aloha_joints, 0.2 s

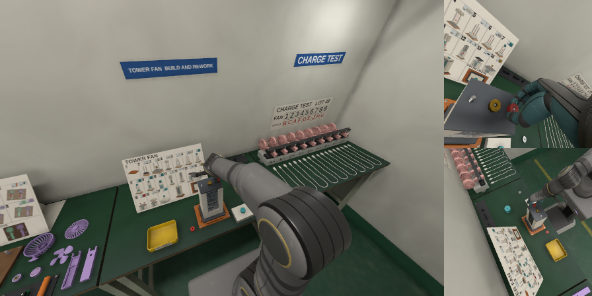R joints -13 -5 -8 125 -37 32 58, 454 -14 254, -1 0 -100, 89 -45 -1, 14, tips 13 25 104, 20 51 105, 5 52 105. Torso joints 569. Base. Camera 20 128 776, 75 -29 -60, -36 -93 0
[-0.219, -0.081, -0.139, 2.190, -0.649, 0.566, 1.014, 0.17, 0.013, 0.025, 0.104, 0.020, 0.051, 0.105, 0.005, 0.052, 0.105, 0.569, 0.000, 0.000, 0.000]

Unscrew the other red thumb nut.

[-0.305, -0.115, -0.354, 2.217, -0.146, 0.396, 0.146, 0.00, 0.012, 0.037, 0.101, 0.019, 0.045, 0.103, 0.005, 0.046, 0.103, 0.569, 0.000, 0.000, 0.000]
